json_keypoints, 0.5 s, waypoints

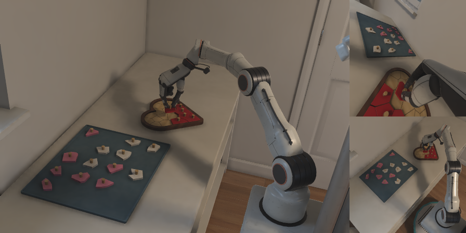R 640 -413 862, 2 2 -100, 78 62 2, 0, tips 21 51 177, 23 81 178, 9 63 92, -15 60 81, -31 59 74. Base. Camera 157 1191 1775, 24 -83 -50, -95 -31 7
{"arm": {"points": [638.5, -415.2, 982.4, 632.5, -419.6, 862.2, 648.2, -407.1, 862.6], "thumb": [21.5, 50.7, 176.8], "index": [23.0, 81.4, 177.9], "middle": [9.1, 62.9, 92.2], "ring": [-14.6, 59.6, 81.3], "little": [-31.0, 58.7, 74.0]}, "base": [0.0, 0.0, 0.000]}

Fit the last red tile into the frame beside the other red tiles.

{"arm": {"points": [631.6, -428.7, 954.9, 624.7, -433.6, 834.7, 639.0, -419.6, 835.0], "thumb": [23.5, 57.7, 174.8], "index": [23.8, 75.6, 176.0], "middle": [9.0, 62.8, 91.9], "ring": [-14.9, 60.0, 81.1], "little": [-30.4, 58.6, 73.9]}, "base": [-0.1, 0.0, 0.000]}
